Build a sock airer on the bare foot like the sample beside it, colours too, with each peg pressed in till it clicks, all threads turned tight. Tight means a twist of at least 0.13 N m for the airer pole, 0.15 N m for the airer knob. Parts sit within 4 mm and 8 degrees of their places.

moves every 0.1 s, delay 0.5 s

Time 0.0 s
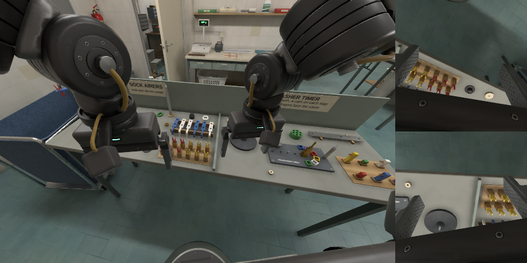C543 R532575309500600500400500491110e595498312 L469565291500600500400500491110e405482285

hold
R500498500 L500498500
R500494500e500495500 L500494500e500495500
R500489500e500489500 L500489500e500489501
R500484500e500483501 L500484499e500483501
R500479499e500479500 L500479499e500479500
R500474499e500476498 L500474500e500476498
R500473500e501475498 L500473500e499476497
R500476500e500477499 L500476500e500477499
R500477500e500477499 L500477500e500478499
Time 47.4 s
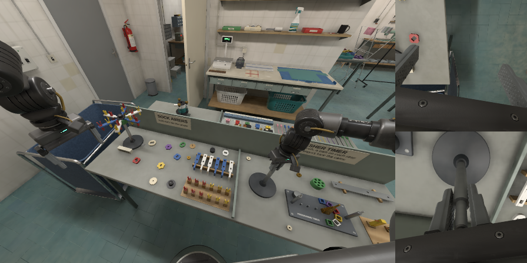C543 R595647338500600500400500498019e637556301 L402591322500600500448500414110e364509276

R500500499500501500540
R499500499500501500540
R499500499500501500540
R500500500500501500540
R500499500500501500540
R500499500500501500529
R500500500500500500500
hold
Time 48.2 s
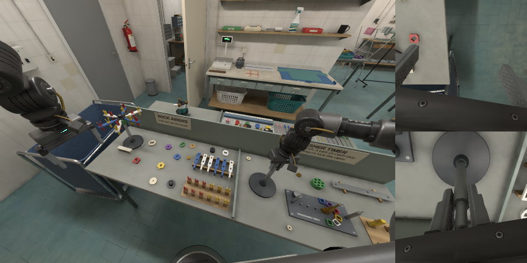C543 R595647337500600500400500502029e637556301 L402591322500600500448500414110e364509276

R500491500e500490501 Le500500499
R500476500e501476499
R500458500e499463498
R499443499e499451494
R512445499e503455486
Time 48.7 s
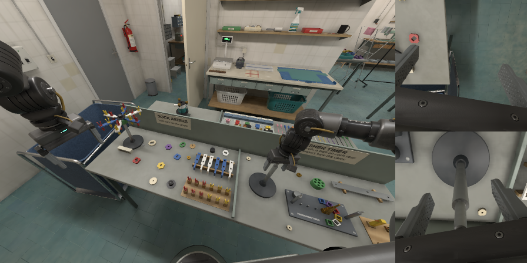C543 R595646338500600500400500503079e637556301 L402591322500600500448500414110e364509276

R535463499
R554485500
R564502500
R564517500
R559528500
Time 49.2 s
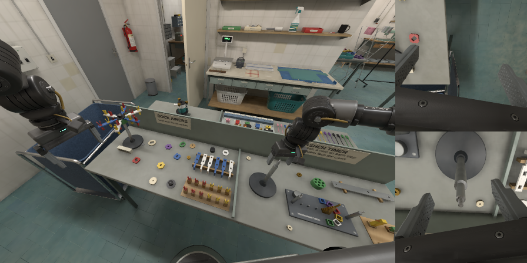C543 R594630338500600501400500503079e637541300 L402591322500600500448500414110e364508275

R553536500
R550539500500500499500
R550542500
R551543501
R551543501e499521505
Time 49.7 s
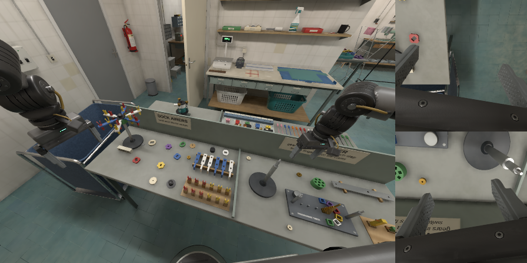C543 R622625337499600500400499503079e647542284 L402590322500600500448500414110e364508275

R551543500e496523509
R550542500e493525515
R549542501e488530521
R539544501
R527545500
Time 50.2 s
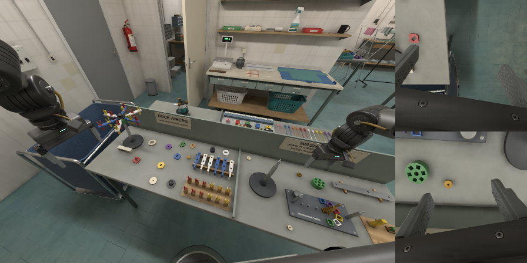C543 R649645337499600499400499503079e649551283 L402591322500600500448500414110e364508275

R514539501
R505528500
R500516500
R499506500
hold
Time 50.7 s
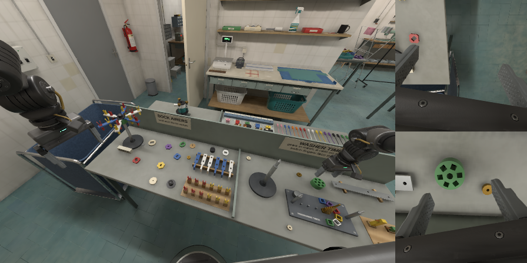C543 R671665337499600499400499503079e644563291 L402591322500600500448500414110e364508275

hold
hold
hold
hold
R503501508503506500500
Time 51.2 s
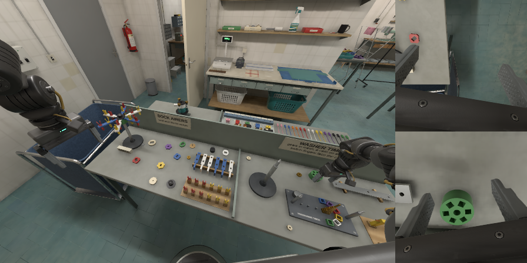C543 R674677337500600500400500503079e639574295 L402591322500600500448500414110e364508275

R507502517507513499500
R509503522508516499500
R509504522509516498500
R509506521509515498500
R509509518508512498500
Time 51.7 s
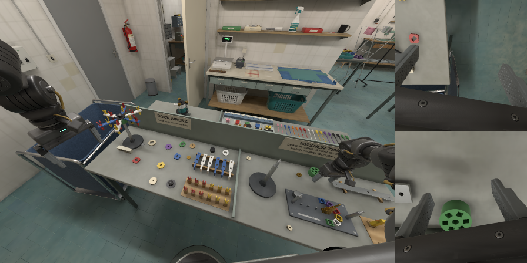C543 R674677337500600500400500503079e638575296 L402591322500600500448500414110e364508275

R506514514508507497500
R503517511508503497500
R503516506505501498500e495514498
R502513504e488517504
Re490512504
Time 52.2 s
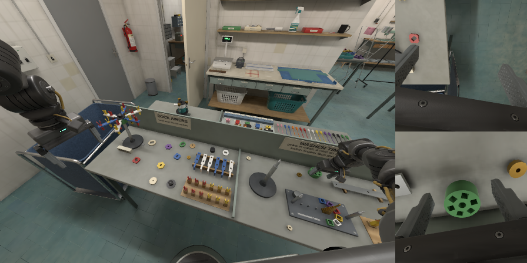C543 R679679347504599513404500528079e635580297 L402591322500600500448500414110e364508275

hold
hold
hold
hold
R502500504502500499500
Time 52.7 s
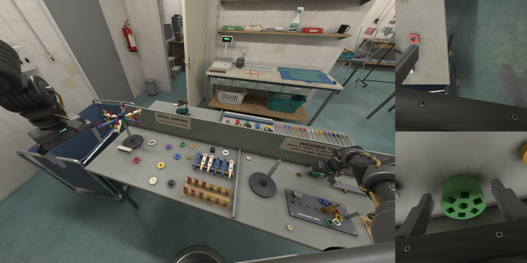C543 R681687352508597522406500535079e629590299 L402591322500600500448500414110e364508276

R503499508504500499460
R502500506503500499460
R501500502501500499460
hold
R500499500500500500460
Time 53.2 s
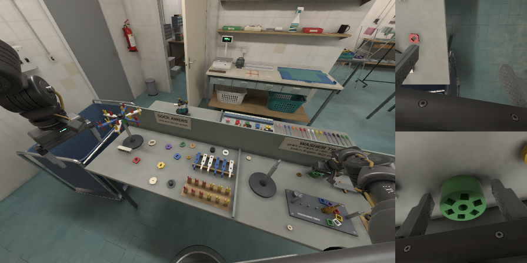C543 R681687352508597522406500535079e630590299 L402591322500600500448500414110e364508275

R500499500500500500490
R500498500500500500490
R500490500500500500490
R499478499
R496461494
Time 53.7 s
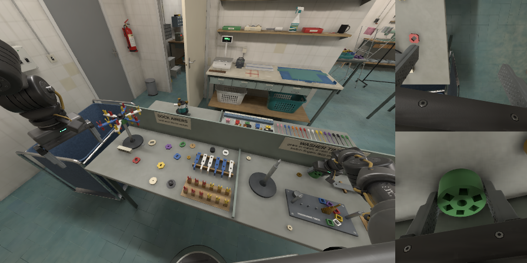C543 R682687354510596526406501535059e629591299 L402591322500600500448500414110e364508275

R491449490500498501500e540452464
R480445489500493501500e535455459
R468447491500489501500
R457454492500485501500
R451458494499483501500
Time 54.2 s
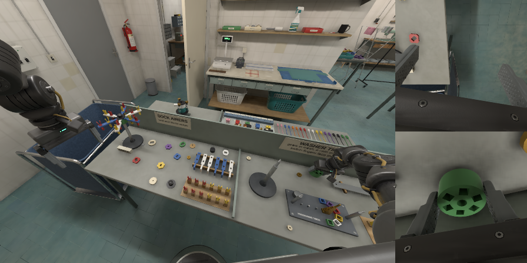C543 R682683354510596526406501535059e634585296 L402591322500600500448500414110e364508275

R448461495499481500500
R448462495500481500500
R448462494500481501500
R448462494499482501500
R448462494499482501500
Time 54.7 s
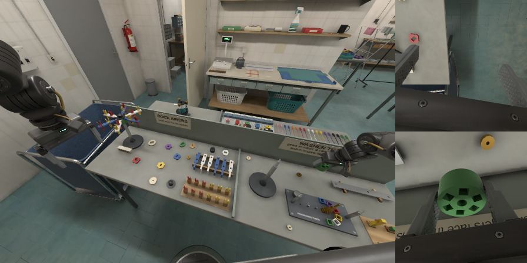C543 R669658350506596528402500522059e651563278 L402591322500600500448500414110e364508276

R447462495499481501500
R446464495499481501500e497489510 Le500500500
R444468494499482501500
R442477492499485501500
R440488491499488500500
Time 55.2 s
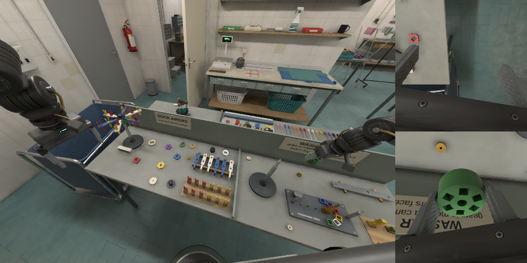C543 R640635347497596528401501486059e654556269 L402591322500600500448500414110e364508276

R445495492499492500500
R454500493499494501500e489495522
R467501495499496501500e493493516
R478501496500497501500e494495511
R488500497e496497506
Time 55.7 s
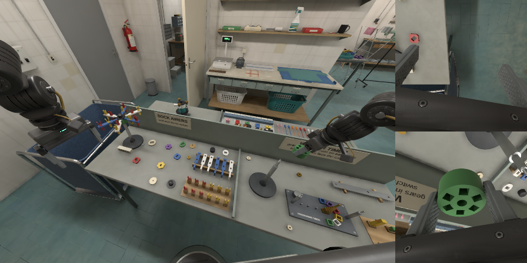C543 R613619344489596526410501457059e652552277 L402591322500600500448500414110e364508276

R494500499e498496503
R497500499
hold
R500500500
hold
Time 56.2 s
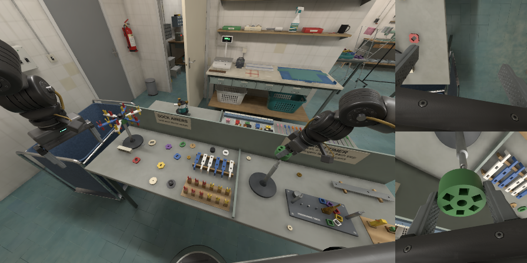C543 R595619341487596524414501449059e648550284 L402591322500600500448500414110e364508275

hold
R504506494500499500500
R507512489
R506515491
R502515496
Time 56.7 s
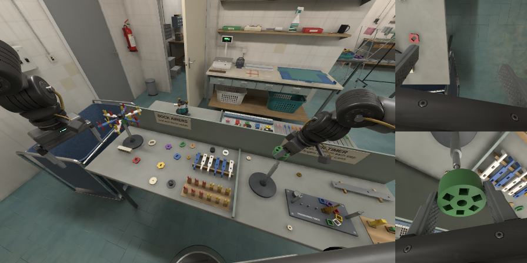C543 R593619341486596524414500449059e648549285 L402591322500600500448500414110e364508275

R500511499
R499506500
hold
R500500500
hold
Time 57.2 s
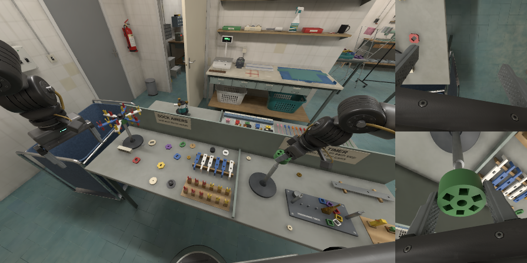C543 R595623338486596524414500448059e649551282 L402591322500600500448500414110e364508275

hold
hold
R500501500
R500502500
R500504500
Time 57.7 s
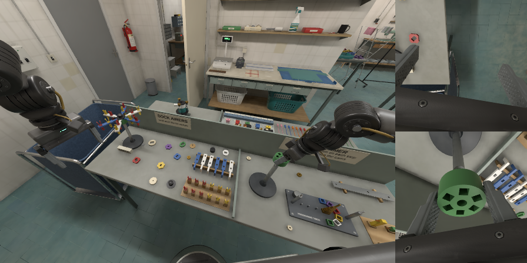C543 R595626338486596524414500448059e650552282 L402591322500600500448500414110e364508275

R500505500
R500506500
R500506500
R500506500
R500505500
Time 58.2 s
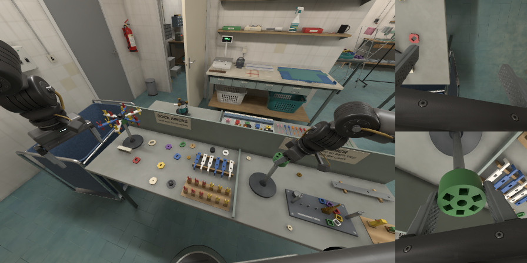C543 R595627338486596524414500448059e649552282 L402591322500600500448500414110e364508275

R500506499
R500506499
R500506500
R500505500
R500505500
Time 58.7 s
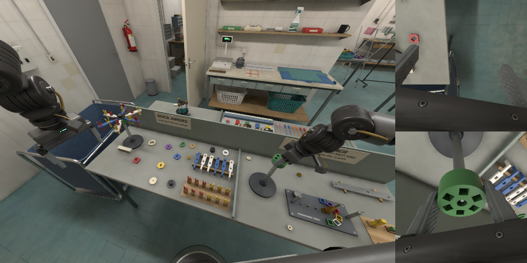C543 R595630338486596524414500448059e649553282 L402591322500600500448500414110e364508275

R500506500
R500506500
R500505500
R500505500
hold
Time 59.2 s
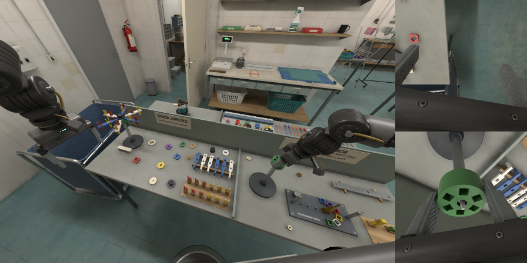C543 R595634338486596524414500448059e649555282 L402591322500600500448500414110e364508275

hold
R500500500
hold
hold
hold
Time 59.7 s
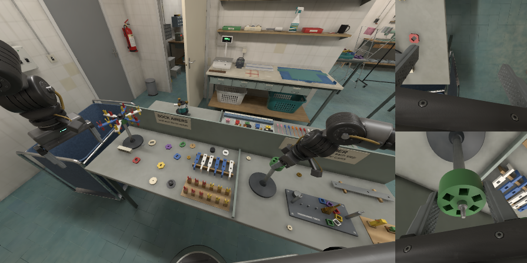C543 R595636338486596524414500448059e649556282 L402591322500600500448500414110e364508276

hold
hold
R500500500500500500521
hold
hold
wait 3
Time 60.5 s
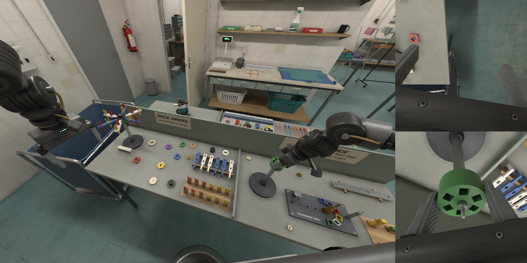C543 R595636338486596524414500448059e649556282 L402591322500600500448500414110e364508275

R500491500
R500476500
R491463498498497499460
R477458493496492497460e487479522
R462474490494487496460e479472535
R452506489493483495460e469473546
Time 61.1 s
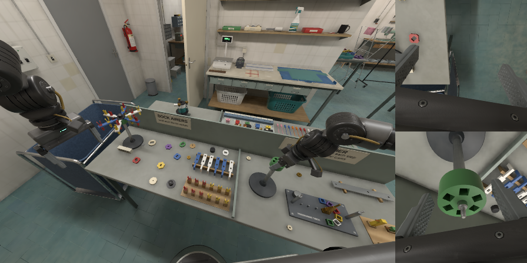C543 R595636338486596524414500448080e649555282 L402591322500600500448500414110e364508275

R451533488493482494474e461490552
R453546488494482494500e457508553
R455550488495482494500e453522551
R456551488495482494500e447527548 Le500499500
R456550488496483494500e443530543 Le500501500
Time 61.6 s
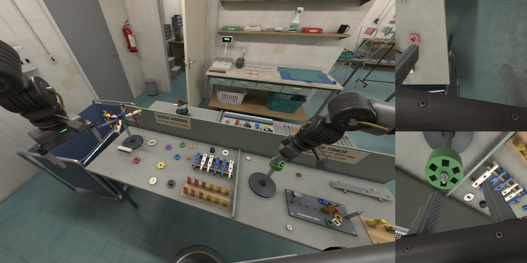C543 R584622335487598517422500438043e641545295 L402591322500600500448500414110e364508276

R456549489496483494500e439532537
R457547490497484495500
R462541492499486497500
R472533493500489499500
R485524496501494501500
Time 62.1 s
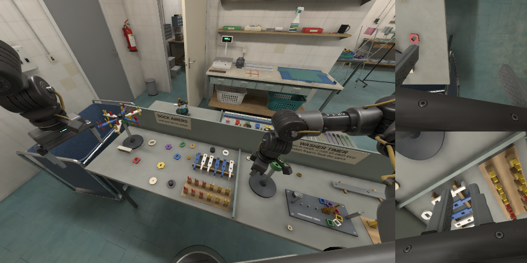C543 R562643330494600504443500418024e621551316 L402591322500600500448500414110e364508275

R495514498
R499506499
R500501500500500500500
hold
hold
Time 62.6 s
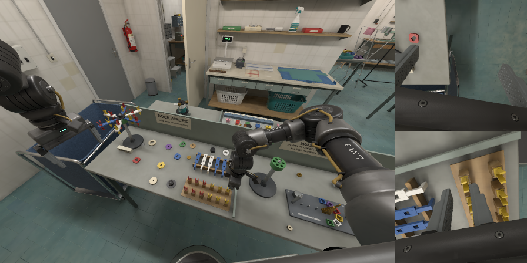C543 R543666325501600499467500406024e595568330 L402591322500600500448500414110e365508275

hold
R501509500
R502518500
R501520500
R500514500
